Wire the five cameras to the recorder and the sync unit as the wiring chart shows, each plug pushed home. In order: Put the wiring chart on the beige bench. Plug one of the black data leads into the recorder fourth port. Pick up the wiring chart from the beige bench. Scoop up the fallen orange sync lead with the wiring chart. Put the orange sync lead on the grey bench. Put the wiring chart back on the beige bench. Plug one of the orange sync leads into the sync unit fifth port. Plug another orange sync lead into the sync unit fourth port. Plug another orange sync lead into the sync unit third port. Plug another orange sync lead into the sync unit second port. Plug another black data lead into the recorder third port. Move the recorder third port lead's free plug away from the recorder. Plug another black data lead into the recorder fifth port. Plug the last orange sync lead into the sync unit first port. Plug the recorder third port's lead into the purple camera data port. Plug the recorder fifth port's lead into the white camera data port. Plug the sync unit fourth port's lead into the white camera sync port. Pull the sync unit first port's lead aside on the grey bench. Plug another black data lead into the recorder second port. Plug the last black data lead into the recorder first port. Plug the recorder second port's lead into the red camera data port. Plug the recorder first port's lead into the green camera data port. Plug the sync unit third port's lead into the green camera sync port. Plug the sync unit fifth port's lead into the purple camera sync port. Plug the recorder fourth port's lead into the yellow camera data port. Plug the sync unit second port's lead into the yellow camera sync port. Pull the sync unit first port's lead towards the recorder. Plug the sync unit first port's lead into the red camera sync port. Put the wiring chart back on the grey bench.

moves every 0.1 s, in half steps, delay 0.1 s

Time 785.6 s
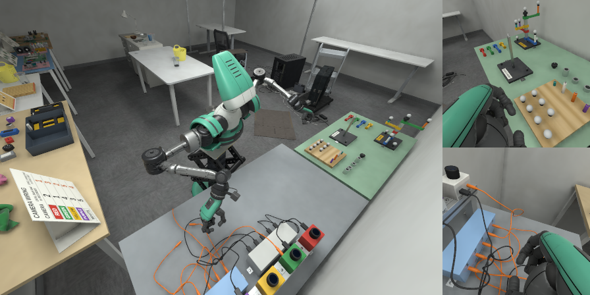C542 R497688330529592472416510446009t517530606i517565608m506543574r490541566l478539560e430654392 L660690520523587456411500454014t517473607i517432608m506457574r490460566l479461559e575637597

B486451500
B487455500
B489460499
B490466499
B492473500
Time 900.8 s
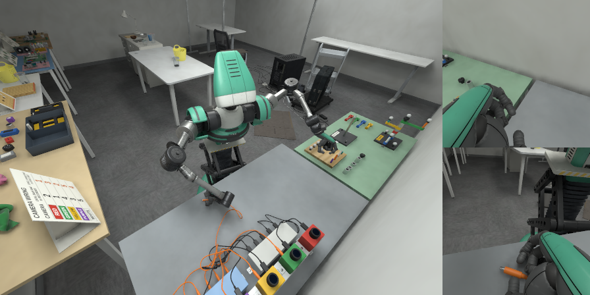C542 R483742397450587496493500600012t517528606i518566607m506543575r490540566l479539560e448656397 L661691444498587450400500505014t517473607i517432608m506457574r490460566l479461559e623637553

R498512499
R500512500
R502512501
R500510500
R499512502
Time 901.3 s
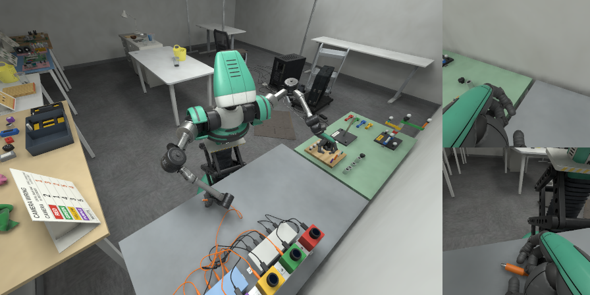C542 R483745397450587496493500600012t517528606i518566607m506543575r490540566l479539560e449658397 L661691444498587450400500505014t517473607i517432608m506457574r490460566l479461559e623637553

R500498500
R498498499
R498498499i499500501
hold
hold
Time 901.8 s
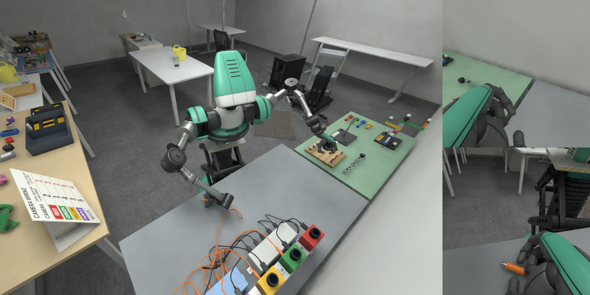C542 R483745397450587496493500600012t517528606i517566608m506543575r490540566l479539560e449658397 L661691444498587450400500505014t517473607i517432608m506457574r490460566l479461559e623637553

hold
Rt500505500i501495500
hold
Ri501495500
Ri500495500
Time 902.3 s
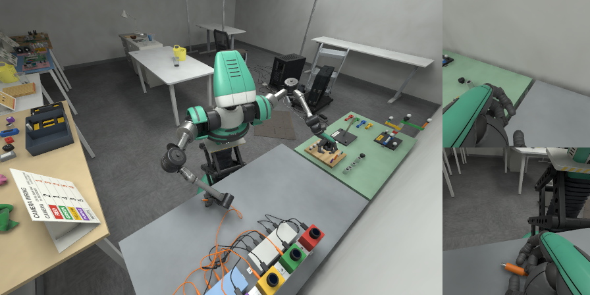C542 R483745397450587496493500600007t517531606i518563608m506543574r490540566l479539560e449658397 L661691444498587450400500505014t517473607i517432608m506457574r490460566l479461559e623637553

R500502500t500501500i500495500
Rt500501500i500495500
R500504500t500502500i501495500
Rt500503500i500497500
Rt500501499i500498499
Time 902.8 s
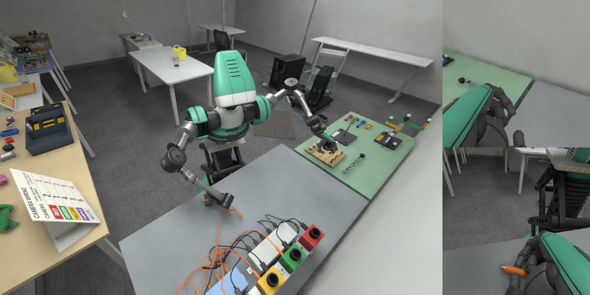C542 R483745397450587496493500600001t518534606i519557608m506543574r490540566l479539560e449658397 L661691444498587450400500505014t517473607i517432608m506457574r490460566l479461559e623637553

R498502499t500504498i501495498m500500497r500500498l500500498
Rt500507496i501493496r500500497
Rm500500497l501500497
Ri501493496m500500497r500500497
R500502500i501493497m500500497r500500497l501501497
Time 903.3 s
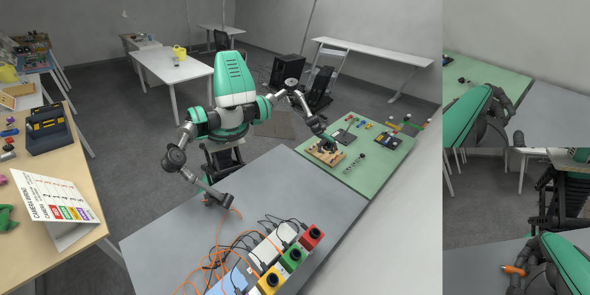C542 R483745397450587496493500600000t518535606i519555607m506543572r490540564l479539558e449658397 L661691444498587450400500505014t517473607i517432608m506457574r490460566l479461559e623637553

Rm500500497r500500497
Rm500500497r500500497l500500498
Rm500500497r500500497l500500498
hold
Rm500500497r500501497l500501498
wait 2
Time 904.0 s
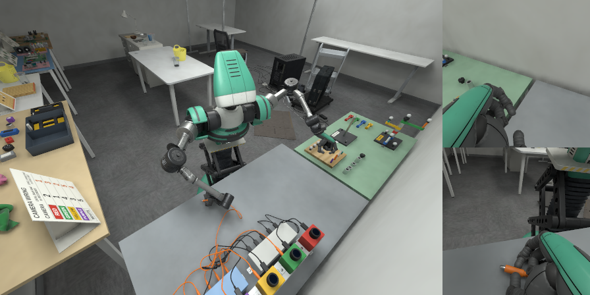C542 R483745397450587496493500600000t518535606i519555607m506544565r491541558l479540552e449658397 L661691444498587450400500505014t517473607i517432608m506457574r490460566l479461559e623637553

R500494500t501509496i502491495m500501498r499501499l500501499
R500488500t501510496
R501478498t501509496i502492496r499501499
R501470498t500505498i500495498r500501499l500501499
R501458498t500504498i499496498r500502499
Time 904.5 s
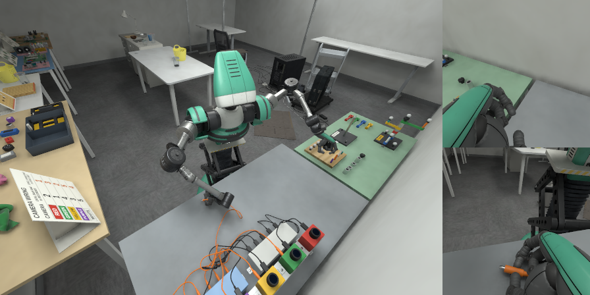C542 R483742397450587496493500600000t518535606i520555608m506545563r490542556l478541551e448657397 L661691444498587450400500505014t517473607i517432608m506457574r490460566l479461559e623637553

R502450496
R504438495r500501500
R504430495t501505498
R503430497
R502442496t501506497i501495497
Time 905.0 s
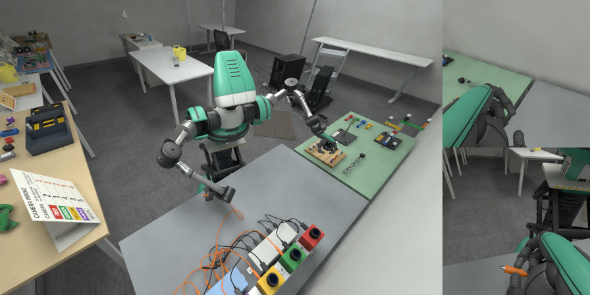C542 R484728396451587496492500600000t517534606i519555608m506545562r490543556l478542551e445651398 L661691444498587450400500505014t517473607i517432608m506457574r490460566l479461559e623637553

R501466498t501507496i501494496
R501486498t501505498i501496498
hold
hold
hold
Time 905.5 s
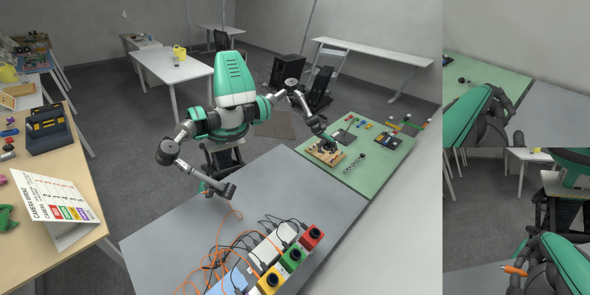C542 R484722396450587496493500600000t518535606i519555608m506545562r490543556l478542551e443648399 L661691444498587450400500505014t517473607i517432608m506457574r490460566l479461559e623637553

B500499503
B500497513
B501494529
B501491544
B502489557
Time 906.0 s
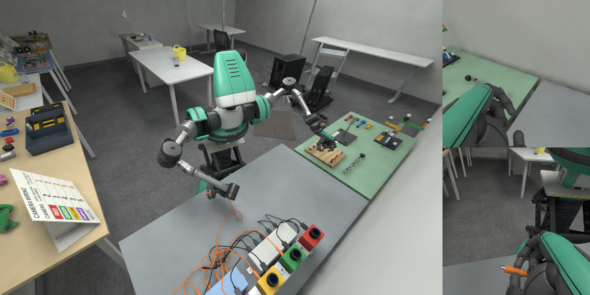C542 R488722394450587494487500599000t518535606i519555608m506545562r490543556l478542551e446648396 L662691451500587450400500500014t517473607i517432608m506457574r490460566l479461559e620637557

B502487567
B502485575
B502484579
B503484579
B503484576
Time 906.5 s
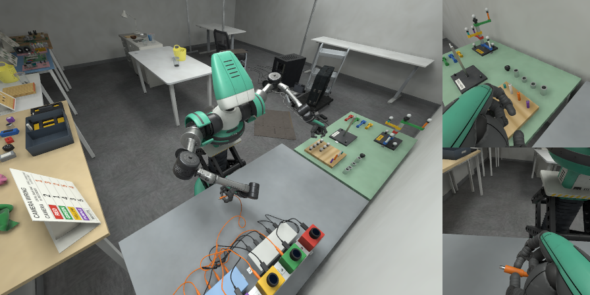C542 R509722388453587482464500593000t518535606i519555608m506545562r490543556l478542551e467648381 L664690486512587452403500476014t517473607i517432608m506457574r490460566l479461559e599637577

B502486570
B501488560
B501491547
B501493532
B500497516
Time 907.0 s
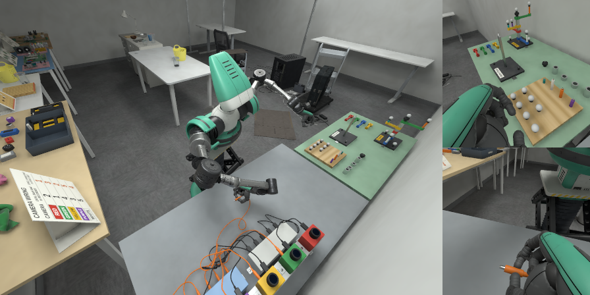C542 R528722386458587473445500584000t518535606i519555608m506545562r490543556l478542551e490648370 L659690515522587455410500456014t517473607i517432608m506457574r490460566l479461559e575637591

hold
hold
hold
hold
hold
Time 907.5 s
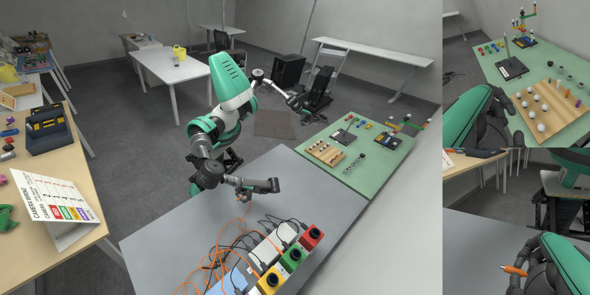C542 R530722387459587472444500583000t518535606i519555608m506545562r490543556l478542551e493648369 L659691517523587456411500455014t517473607i517432608m506457574r490460566l479461559e572637592

R506486495498486491500
R514474492495474484500
R518466491494466479500
R519466488495466481500
R519466485497466480500
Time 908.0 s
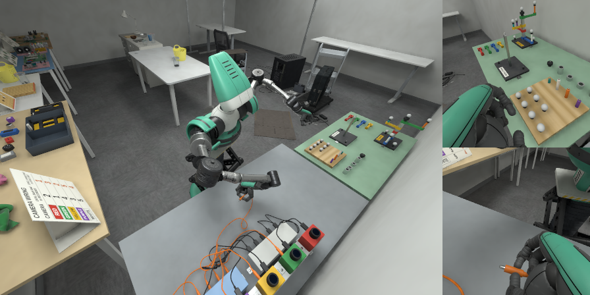C542 R533717385474589463431509572000t518535606i519555608m506545562r490543556l478542551e491645369 L659691517523587456411500455014t517473607i517432608m506457574r490460566l479461559e572637592

R519466485498466481500
R520466484499466483500
R522466483500464484500
R524466482500464484500
R524468479502464486500
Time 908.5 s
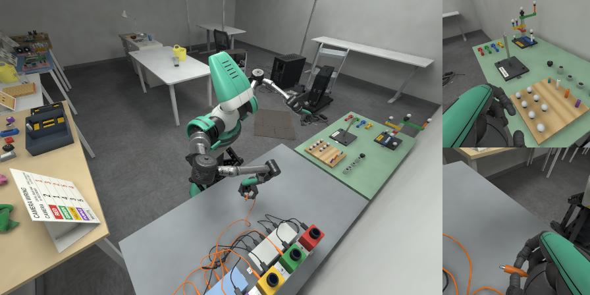C542 R539709380500591459415521548000t518535606i519555608m506545562r490543556l478542551e487641370 L659691517523587456411500455014t517473607i517432608m506457574r490460566l479461559e572637592

R526468477503464488500
R527470476503464490500
R526470475501462492500e490486503
R527474473501462494500e492484503
R527476473499460496500
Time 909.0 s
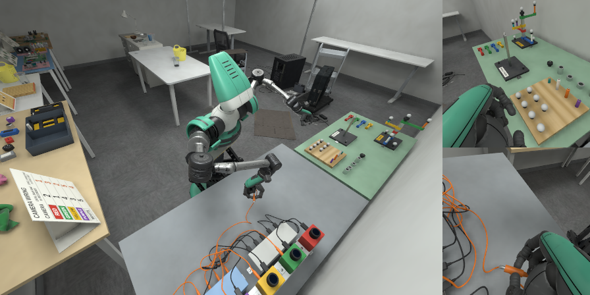C542 R546701375521591464406529520000t518535606i519555608m506545562r490543556l478542551e483638370 L659691517523587456411500455014t517473607i517432608m506457574r490460566l479461559e572637592

R529478472499460498500
R531478471497460500500
R534478469496460501500
R536480464494458502500
R541484458492458503500
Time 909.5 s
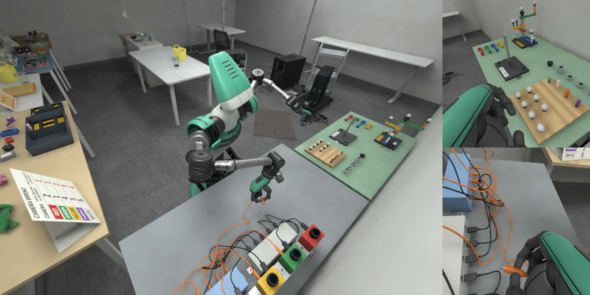C542 R554696367532590472406530486000t518535606i519555608m506545562r490543556l478542551e483636371 L659691517523587456411500455014t517473607i517432608m506457574r490460566l479461559e572637592

R554488445491460502500t501506497i501495497
R565496434491462502500t501507496i501494496e531492507
R569506426491466502500t501508496i501493496
R565514427491472502500t501509496i501492496
R553520438494482499500t501510495i501491495
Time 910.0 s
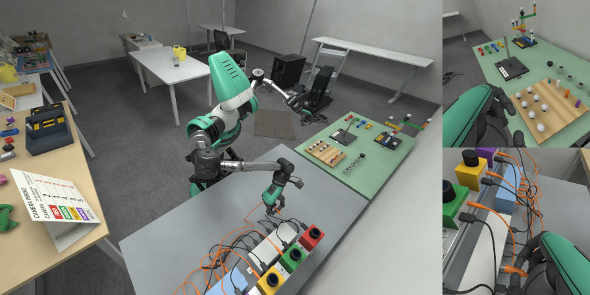C542 R569695352538590478415525455000t518535606i519555607m506545562r490543556l478542551e489635372 L659691517523587456411500455014t517473607i517432608m506457574r490460566l479461559e572637592

R540518454496492498500i502491495
R520510474
R508504491
Rt501507497i500494497
Rt501504498i500496498m500501500
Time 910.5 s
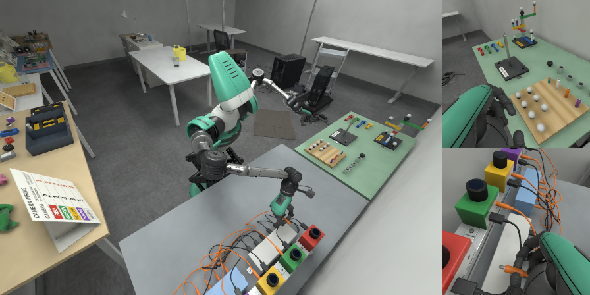C542 R576698344540589478417525449000t518535606i520555608m506545562r490543556l478542551e495637373 L659691517523587456411500455014t517473607i517432608m506457574r490460566l479461559e572637592

Ri500496498
hold
hold
hold
R513496485504500492500
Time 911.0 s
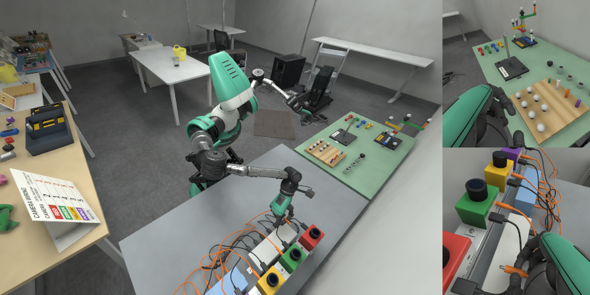C542 R576698344540589478417525449001t518534606i519555608m506545562r490543556l478542551e496637373 L659691517523587456411500455014t517473607i517432608m506457574r490460566l479461559e572637592

R525496467508502484500t501507497i501494497
R530496461510502480500t501507496
R527496463509502483500t501509496i501492496
R522496473506502488500t502511495i502491495
R515496480t501507497i501494497
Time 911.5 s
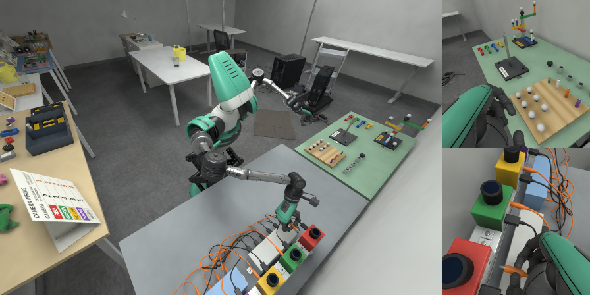C542 R583697337550585483420538453000t518535606i519555608m506545562r490543556l478542551e496639372 L659691517523587456411500455014t517473607i517432608m506457574r490460566l479461559e572637592

R508500491
Rt501507496
hold
hold
R497498500501500502500
R500498500505500503500
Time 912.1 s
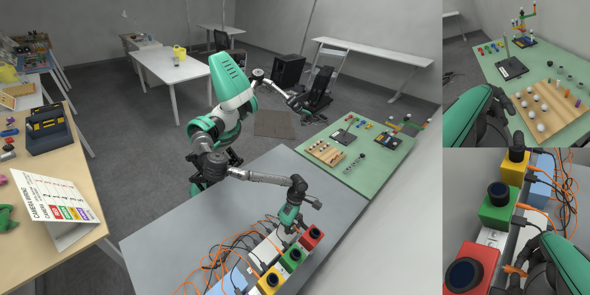C542 R584697335551584483421539453000t518535606i519555608m506545562r490543556l478542551e498640372 L659691517523587456411500455014t517473607i517432608m506457574r490460566l479461559e572637592

R500498500505500503500
R500500500505500503500
hold
hold
hold
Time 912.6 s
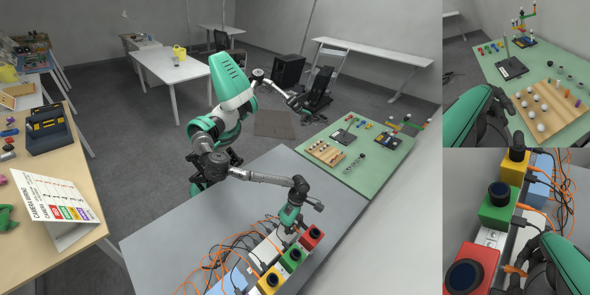C542 R584697335549586486420539454000t518535606i519555608m506545562r490543556l478542551e499640373 L659691517523587456411500455014t517473607i517432608m506457574r490460566l479461559e572637592

hold
hold
R501498502
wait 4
R500500500
R502500499
R503500498
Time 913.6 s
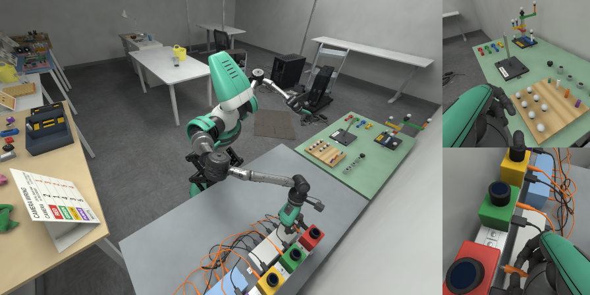C542 R584697335549586486420539454000t518535606i519555608m506545562r490543556l478542551e499640373 L659691517523587456411500455014t517473607i517432608m506457574r490460566l479461559e572637592

R503500495
R503498495
R503498495
hold
R502500496t501508496i502492496
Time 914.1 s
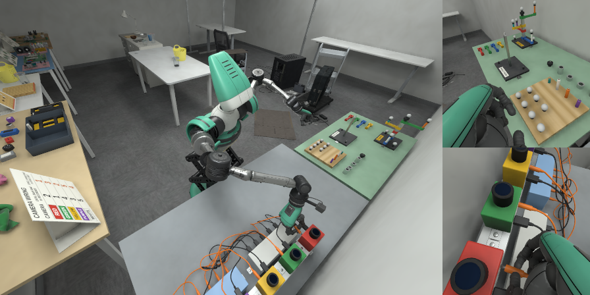C542 R585697334549586486420539454000t518535606i519555608m506545562r490543556l478542551e500640373 L659691517523587456411500455014t517473607i517432608m506457574r490460566l479461559e572637592

Rt501510495i502491494
Rt501511494i502489493
Rt502513493i502488492
Rt502514492i502486491
Rt503519488i503482487
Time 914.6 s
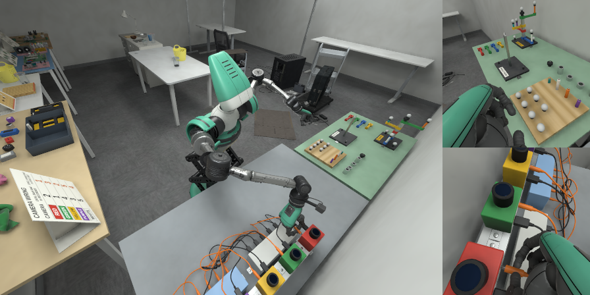C542 R585697334549586486420539454000t517535606i519555608m506545562r490543556l478542551e500640373 L658690517523587456411500455014t517473607i517432608m506457574r490460566l479461559e572637592

Rt503521487i504481486
R502500496t503522486i504480485
R503502495i505480485
R507502492
R510500490
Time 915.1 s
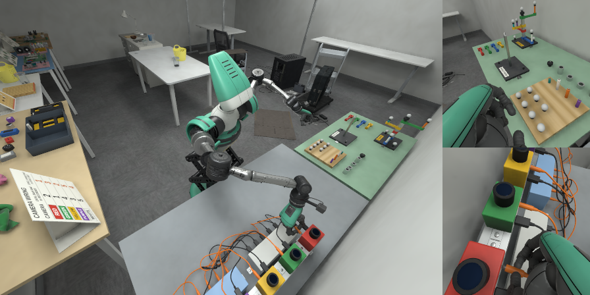C542 R585697334549586486420539454000t517536606i519555608m506545562r490543556l478542551e501640373 L658690517523587456411500455014t517473607i517432608m506457574r490460566l479461559e572637592

R510500487
R510500487
R512500486
R515500483
R516500485
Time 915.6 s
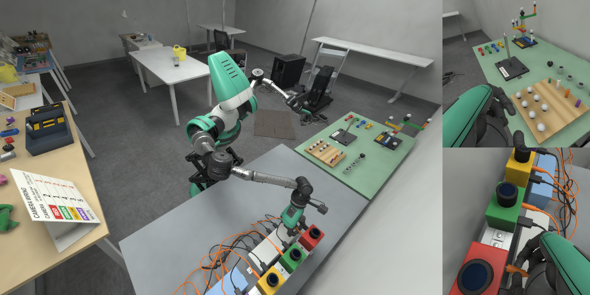C542 R586697333549586486420538455000t515537605i518556608m506545562r490543556l478542551e503641374 L658690517523587455411500455014t517473607i517432608m506457574r490460566l479461559e572637592

R513500490
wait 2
R509500493t503513493i503486492
R508500494t501502499i501497499
R506500498t500499500i500501500
R504500502t501498500i500501500
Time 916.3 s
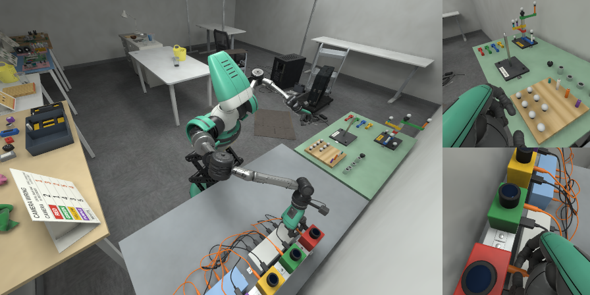C542 R587697332549586486420539455000t514537605i518556609m506545562r490543556l478542551e504641374 L658690517523587455411500455014t517473607i517432608m506457574r490460566l479461559e572637592

R502498506t500497500i499501499
R497494510t500496501i500501500
R492484516t500493501i499507499m500499503r500498502l500498502
R484476525t502496501m500499506r500499503l500499503
R471472538i499505498r500498507l501498506
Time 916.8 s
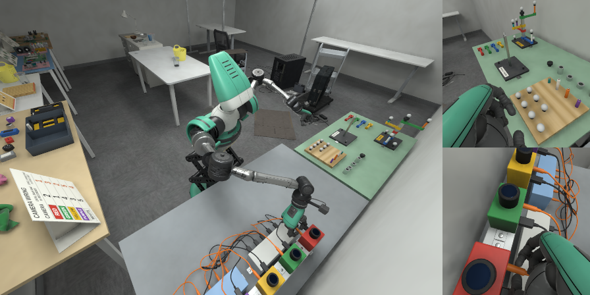C542 R587696333549586486420539454006t515533606i518561609m506545563r490543556l478542551e502640374 L659691517523587456411500455014t517473607i517432608m506457574r490460566l479461559e572637592

R459474552500500503500i500501499m500500506r500500505l500500504
R448478566496498508500i500499500m500500505r500499503l500499502e451472495
R440482580493498513500t501499500m500499505r500500502l500500502
R436488588491498517500m500500502r500500502
R435490589489498519500i500499500m500500502r500500502
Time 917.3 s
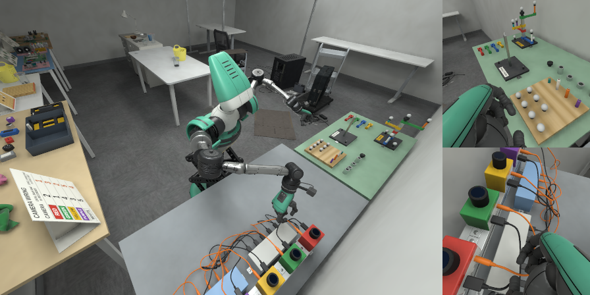C542 R576690347546587484419534452009t517530606i517565608m506544572r490541563l478540556e491635372 L659691517523587456411500455014t517473607i517432608m506457574r490460566l479461559e572637592

R433494590489496519500r500500502l500500502
R435496589490496520500
R443498580490498520500r500499501e498464514
R452500565489498519500r500499501l501499501e506460518
R470500539493498513500
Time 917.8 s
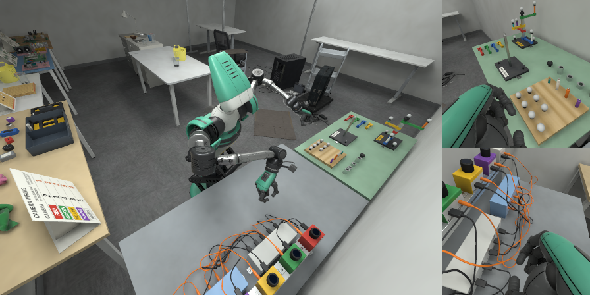C542 R560688368533591476416517448010t517530606i518564608m506544574r490541565l478540559e486630373 L658690517523587456411500455014t517473607i517432608m506457574r490460566l479461559e572637592

hold
R498500501
hold
hold
Rt500499501i500501502m500500501
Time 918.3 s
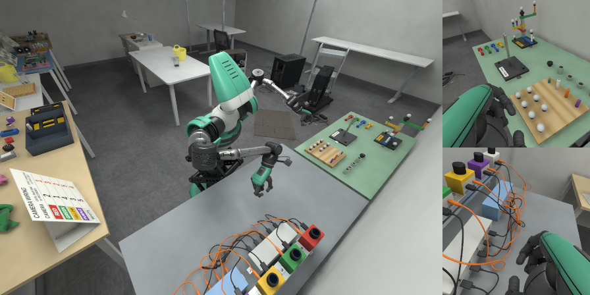C542 R556688373528592473416510446010t517530606i518564608m506544574r490540566l479539560e487627375 L659691517523587456411500455014t517473607i517432608m506457574r490460566l479461559e572637592

Rt501493509i499509511m499500511r500499505l500500501
Rt501481517i498524517m498509532r499501524l501497513
Rt499468516i501534513m497538547r496526550l499509538
Rt498468509i503527506m498560539r497558550l495541547
Rt498476501i505514501m500553519r498559531l491562530
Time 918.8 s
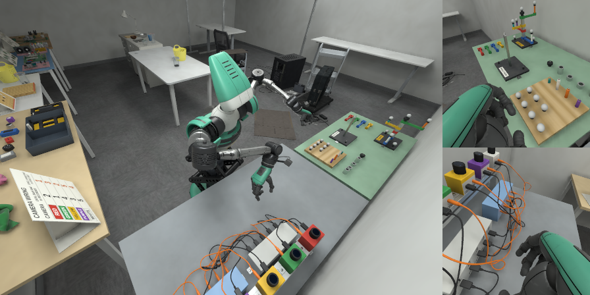C542 R556688373528592474416510446059t518505624i517594625m504563616r488549605l480539586e487627375 L659691517523587456411500455014t517473607i517432608m506457574r490460566l479461559e572637592

Rt498489498i504507499m501526502r500543506l492555506
Rm501510499l498529493
Rr500509498l501511495
R499488498502494496500t500509501i500495500m500495500r500496499l502491504
R499462496503476488500t500515501i500489501m500488500r500489500l500489505
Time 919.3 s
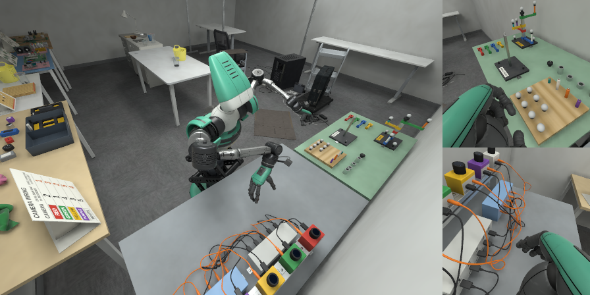C542 R556688373528592474416510446096t515489623i521605625m504606625r487605622l472601604e487627375 L659691517523587456411500455014t517473607i517432608m506457574r490460566l479461559e572637592

R497440492506460478500t500516501i500489500m500488500r500488500
R495428491510452474500t500513500i500493499m500488500r500488500l500490502
R497426490513450475500t500513500i500493499m500488500r500488500l500490501
R501424489516450475500t500507500i500489500m500488500r500488500l500496500
R503428488517450476500t500506500i500488500m500495500r500495500l500497499
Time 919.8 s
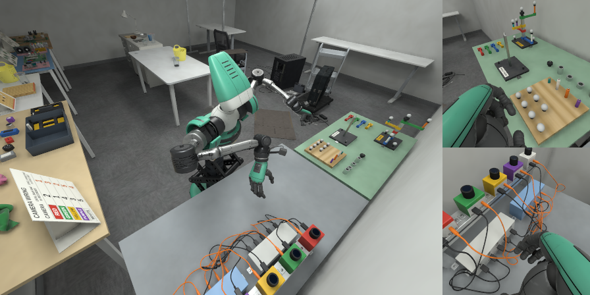C542 R557673372551586495444529422061t515511624i521589625m504586625r487586622l472583610e468630373 L658690517523587456411500455014t517473607i517432608m506457574r490460566l479461559e572637592

R503430488518452481500i500495500m500495500r500495500
R501444489515460486500t500499500m499500500
R501468494508478491500t500508500i500496500m500496500
Rt500501500i500498500m500498500
Rt500508499i500496499
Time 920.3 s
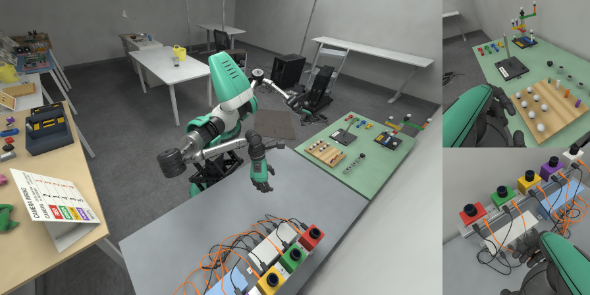C542 R557659371559578522474544414048t515516624i521579626m504580625r487579622l472581609e455636374 L658690517523587456411500455014t517473607i517432608m506457574r490460566l479461559e572637592

Rt500498500i500500499
R500500500i500501500
Ri500501501
hold
R500502500
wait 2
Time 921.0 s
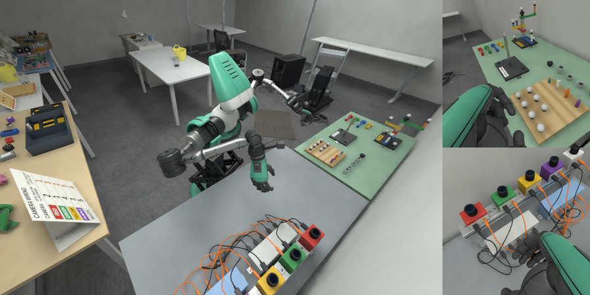C542 R557660371559578522474544414048t515516624i521578626m504579625r487579622l472581609e455637374 L659691517523587456411500455014t517473607i517432608m506457574r490460566l479461559e572637592

hold
B500499499
B498495494
B496490486
B494484477
B492478469
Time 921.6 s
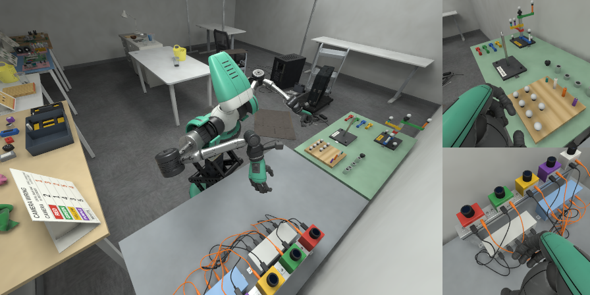C542 R554660369559578521472543414048t515516624i521578626m504579625r487579622l472581609e451637373 L658691513522587455410500456014t517473607i517432608m506457574r490460566l479461559e572637590

B490472461
B488467453
B486462446
B483458440
B481454435
